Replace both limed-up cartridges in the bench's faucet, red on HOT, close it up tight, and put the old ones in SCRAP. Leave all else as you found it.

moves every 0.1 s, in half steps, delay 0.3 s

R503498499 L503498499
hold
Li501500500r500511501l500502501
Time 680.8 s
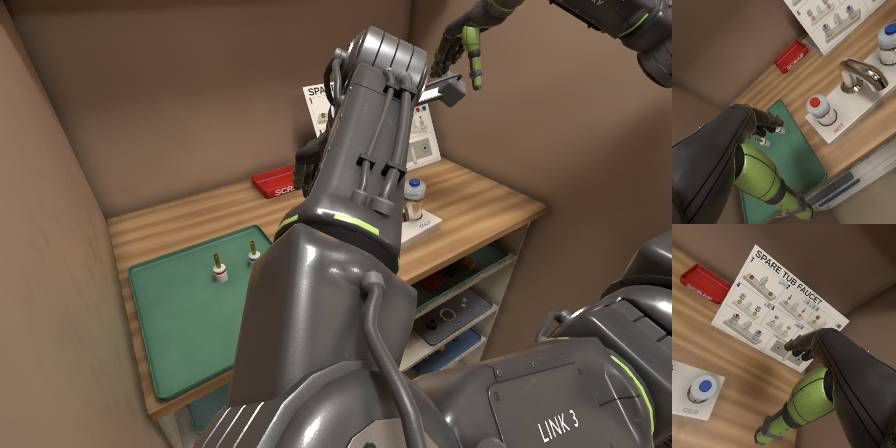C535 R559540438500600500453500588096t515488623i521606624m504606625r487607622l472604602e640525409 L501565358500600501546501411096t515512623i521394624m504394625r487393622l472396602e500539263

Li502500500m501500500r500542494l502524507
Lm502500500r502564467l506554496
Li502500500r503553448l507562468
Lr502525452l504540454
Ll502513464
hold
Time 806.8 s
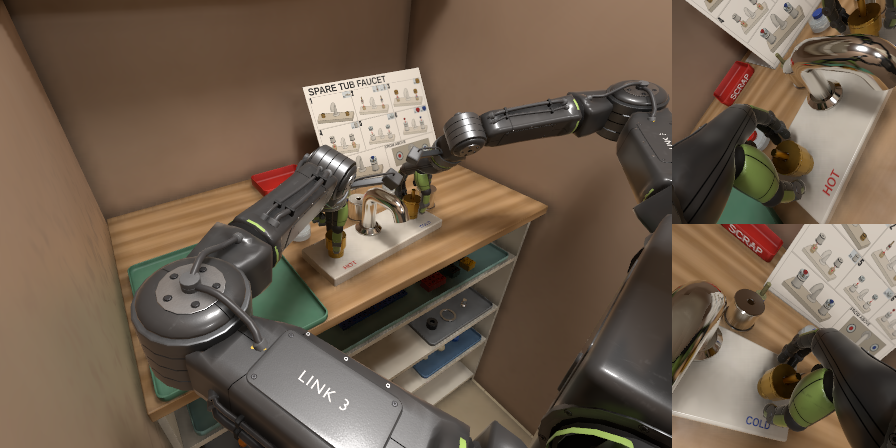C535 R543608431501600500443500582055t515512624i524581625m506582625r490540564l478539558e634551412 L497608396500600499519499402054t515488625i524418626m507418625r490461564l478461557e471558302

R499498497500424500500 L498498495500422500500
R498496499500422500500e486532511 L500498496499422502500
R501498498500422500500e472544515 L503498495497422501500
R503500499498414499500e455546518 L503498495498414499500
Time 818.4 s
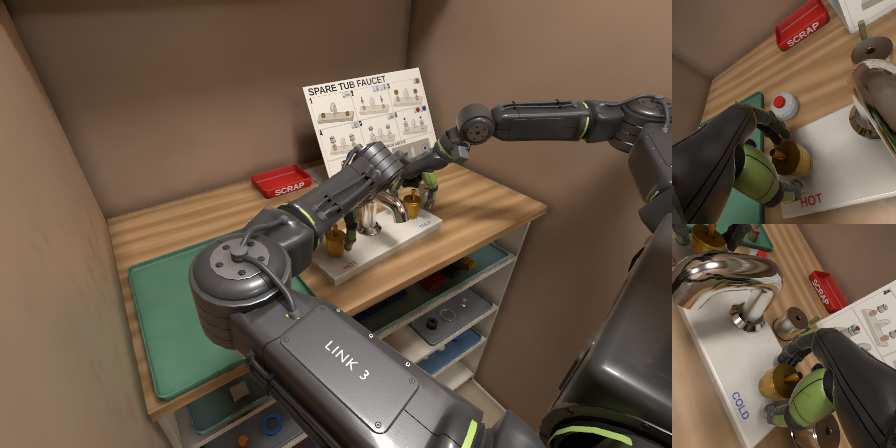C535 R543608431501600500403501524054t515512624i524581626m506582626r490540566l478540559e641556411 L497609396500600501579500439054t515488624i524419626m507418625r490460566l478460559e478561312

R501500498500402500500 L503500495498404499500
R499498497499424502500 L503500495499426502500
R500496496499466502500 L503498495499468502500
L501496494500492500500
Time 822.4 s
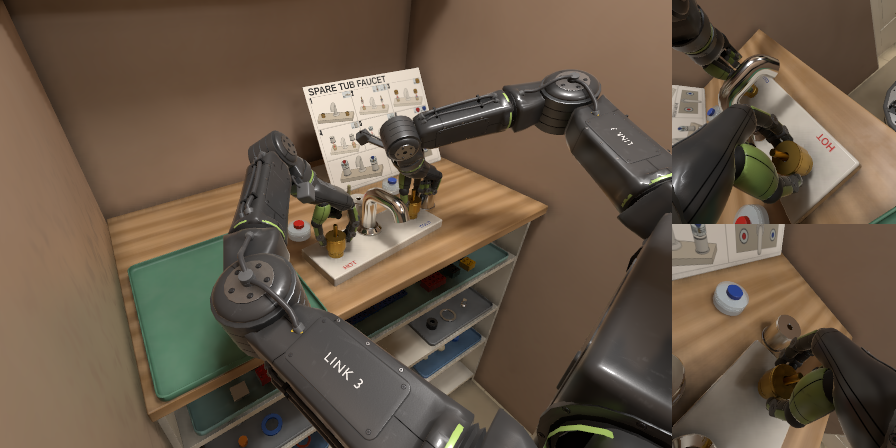C535 R543609431500600499562500579037t515520624i524572625m505572625r490543556l478542551e601545411 L497609397500600499413500451037t514480625i524428626m507429626r490457556l478458551e481571316

R502500496500416500500t500494500i500508500m501507500r500498506l501498505 L501500498500414500500t501506500i500492499r500501506l501502505
R501500498500418500500i500504500r500498504l500498504e578518502 L501500498500416500500i500497500m500495500l500502504
R501498498499420502500r500498507l501498506 L501500498502418501500t500499500l501502506
R501498498499418502500t500501500r500499505 L500498496502416501500t500499500i500502500m500501500r500500502
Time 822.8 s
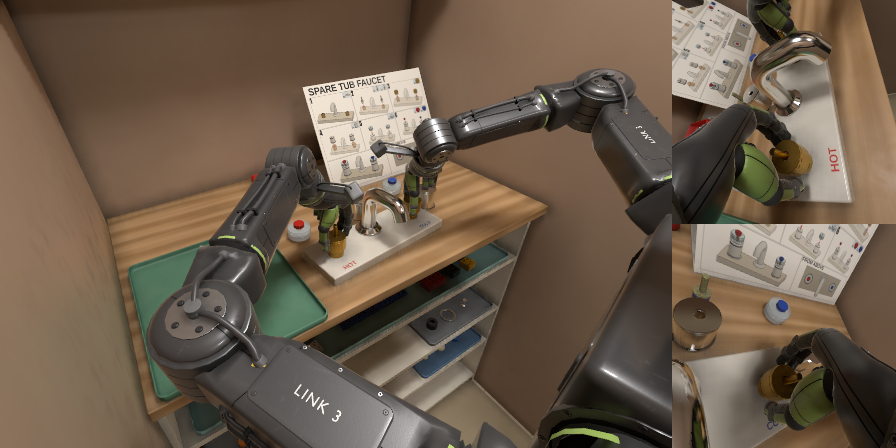C535 R543608431500600500501500600052t515513624i524579625m506580626r490542557l478542551e616545412 L497609396499600499460499409052t514487625i523419626m507420626r490459557l478459551e471568303

R502500496498414499500l501499504e564526494 L500498496500412500500r500500502l501500504
R502500496498412499500r500500502 L499498497500410500500r500500502l500500502
R501498498499416502500 L499498497502414501500r500500502
R501498498499422502500r500500501 L500498496502420501500r500500502
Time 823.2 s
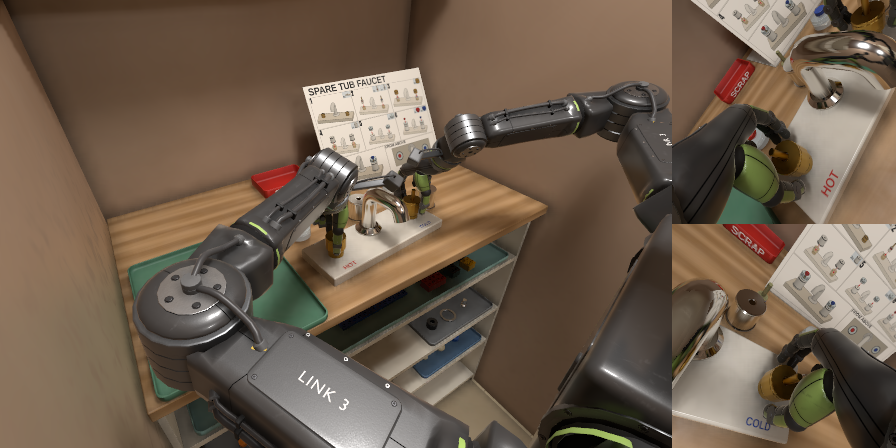C535 R543608431500600500442500581055t515512624i524581625m506582626r490540564l479539558e633550412 L497609396500600500521500402054t515488624i523419626m507418626r490460563l479461558e471560301

R501498498499424502500 L500498496500424500500
R499498497497424501500 L500498496498424499500
R498498499500424500500e478538513 L502498496498424499500
R501498498500420500500e465546516 L502500496498420499500
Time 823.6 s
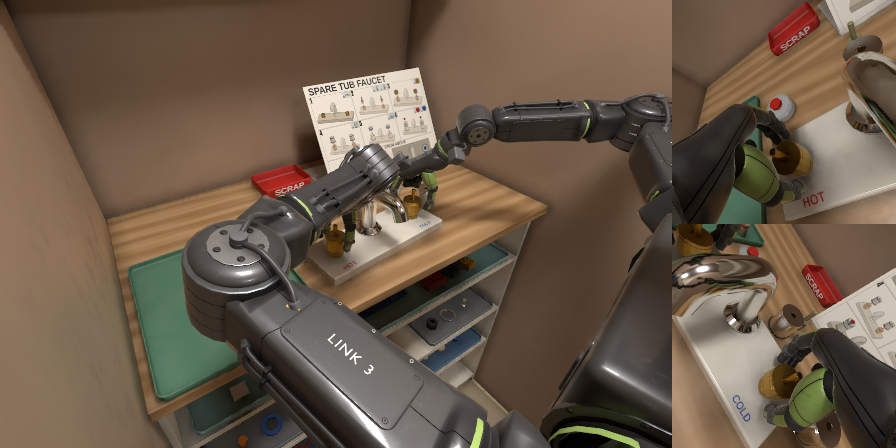C535 R543608431500600500405500532054t515513624i524581625m506582626r490540566l479539559e641555411 L497609396500600501575501434054t515488624i524419626m507418626r490460565l478461559e477556310

R504500497498410499500 L502500496497410501500
R501496498500410500500 L503500495497410501500
R497496496501444503500 L503498495500444500500
R498498495500482500500
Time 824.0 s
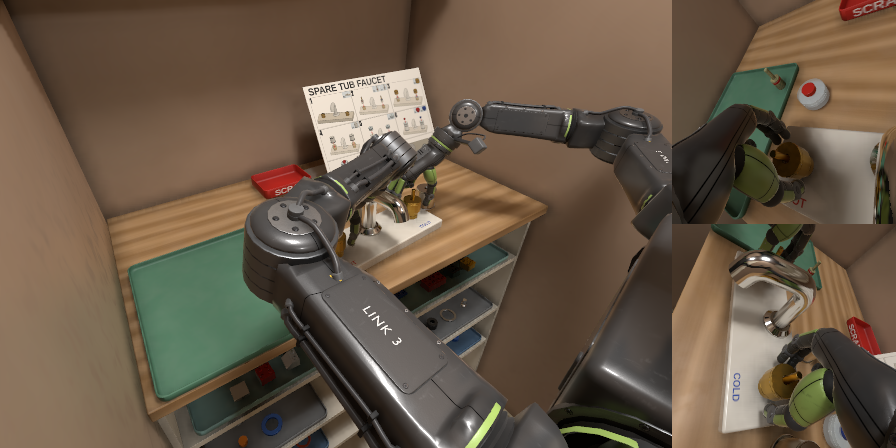C535 R543609431501600500404500473054t515513624i524581625m506582626r490540566l479539559e637563414 L497609396500600500599500488054t515488624i524419626m507418626r490460566l478461559e488556321

hold
hold
hold
Rt500501500i499499500m500499500 Lt500499500i500501500m500502500
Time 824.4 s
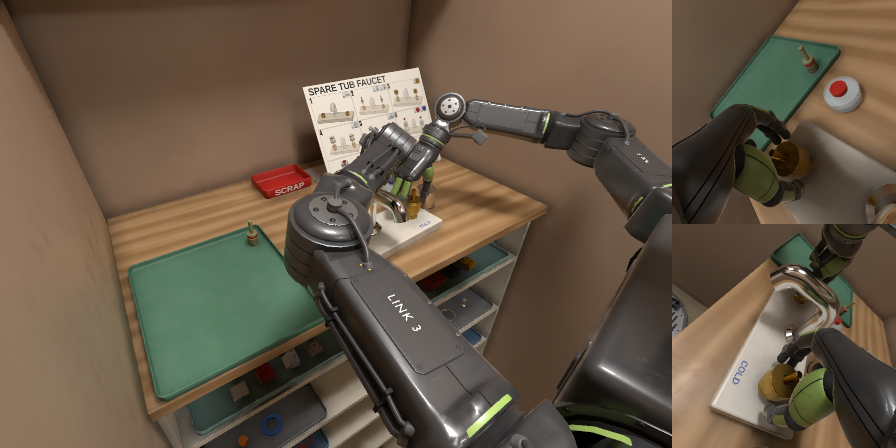C535 R543608431500600500419500442054t515513624i524581625m506582626r490540566l479539559e628565416 L497609396500600500598500522054t515488624i524419626m507418626r490460566l478461559e498559328

Rt500512500i499488500m500488500 Lt500488500i500512500m500513500e504494502
R499498497500502500500 L500498496500502500500
Rt500511500i500489500m500488500 Lt500489500i500511500m500511500
R502498496500504500500t501505499i500499500m500498499 L499498497500504500500t500500499i500501500m500502500
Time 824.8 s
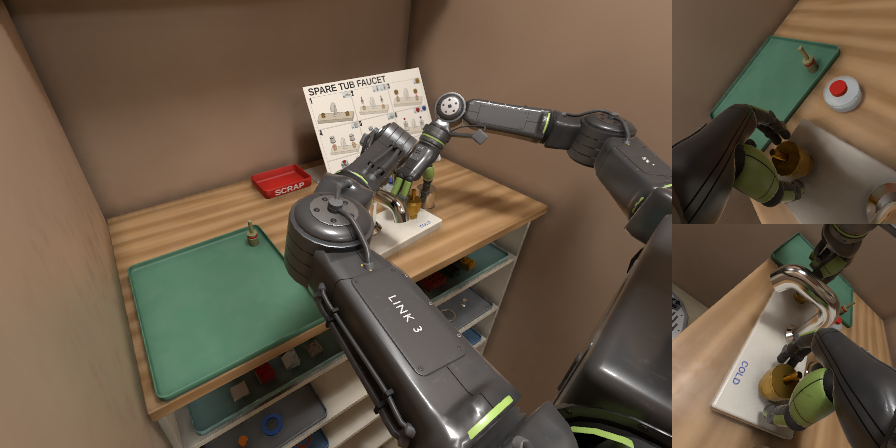C535 R543608431500600500418500442053t515513624i524581625m506581626r490540566l479539559e628565416 L497609396500600500598500522053t515487624i524420626m507419626r490460566l478461559e498559328

R501498498502526501500t502519495i499493498m500493496r500500497l500501498 L499498497500528500500t501486497i499507498m500506497r500500499l501500499
R501498498503556499500t504532489i498486496m499486494l501500497 L499498497500556500500t502472492i498513496m499512495r500500497l501500497
R500498496501574498500t504534488i498484495m499485494r500500497 L499498497500572500500t503462487i498519494m499517493
R500496496500582500500t504535488i498480495m499481494r500500497l501501498e548482486 L498496499503580499500m499516494r500500497e444486451
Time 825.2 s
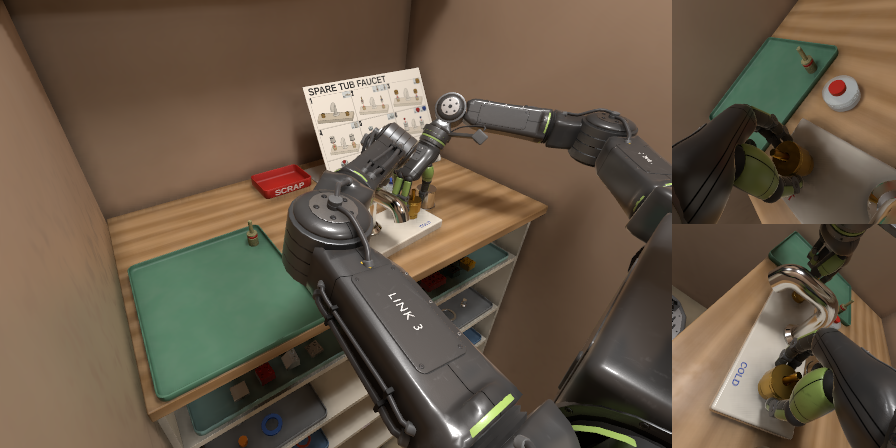C535 R543608431500600500416500446038t514520625i524572626m506573626r490540566l479539559e628565416 L497609396500600500599500517038t515482625i524428626m506429626r490460566l478461559e497558328

R499496497502582501500r500500497l501500498 L498496499501582498500t503463487i498520494m500517493r500500497l501499497
R499496497502580501500l500500498 L498496499501580498500
R499496497500580500500i497482495m500483494r500500497l500500498 L500496500501578498500t503465488i498519495m500516494r500500497
R499496497500582500500t504532489i497483495m500484494l500500498 L500496500501580498500t503467489i498518495m500515494r500499497l500500498e457508451
